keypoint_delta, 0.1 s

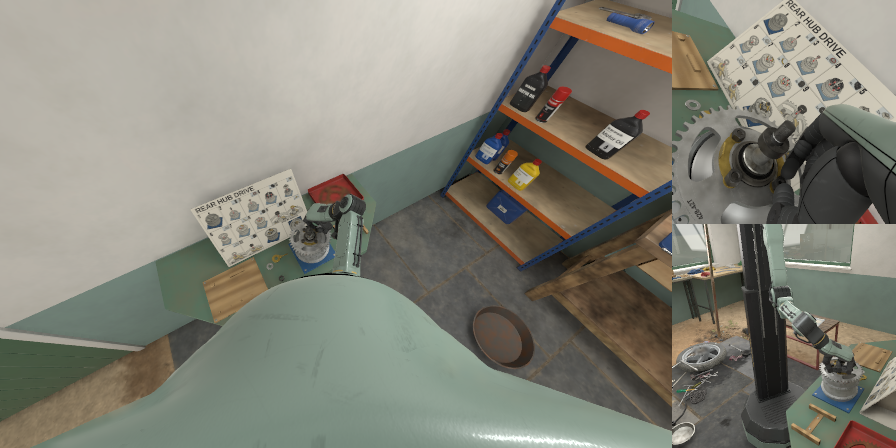R -79 851 505, -7 100 3, -89 -8 44, 0, tips 22 43 128, 24 70 131, 8 52 86, -13 49 76. Base. Head -3 58. Camera 992, 0 85 53, 100 0 0

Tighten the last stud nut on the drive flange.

R501500496499500500506500510t501506498i501494497m500500496r500500497
